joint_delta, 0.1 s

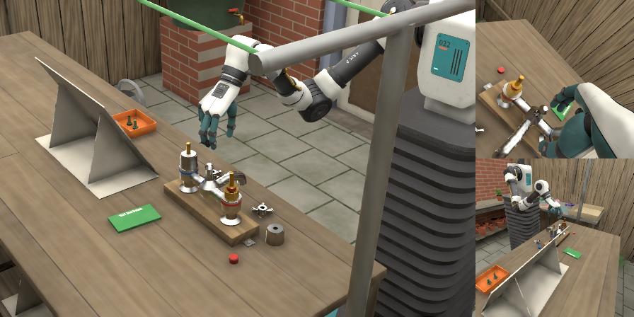R joints 31 26 106 30 -98 2, 534 -339 204, 1 -1 -100, 99 12 0, 58, tips 15 10 124, 24 83 126, 6 83 125, -10 41 66, -21 40 60. Torso joints 400. Base. Camera 1464 645 949, -61 -60 -51, -71 70 2

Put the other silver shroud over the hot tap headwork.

R479446556500460458501t500500500i500501500m500500500l499500500
